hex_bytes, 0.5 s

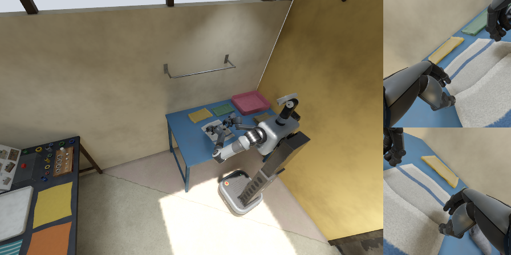R 453 1405 1264, -3 100 6, -58 -7 81, 33, tips 17 23 123, 26 72 124, 6 73 124, -15 71 121. L 276 1401 1156, -2 100 7, 41 8 -91, 33, tips 17 -23 123, 26 -72 125, 6 -73 124, -15 -72 121. Base. Camera 1469, 3 75 66, 100 -5 0

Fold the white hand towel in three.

86D44365E800800800A978007A681D7FB81180D8007F780D800800800857BB7657800800800AC78008017FC7FC80F80480081880280380C800800800800
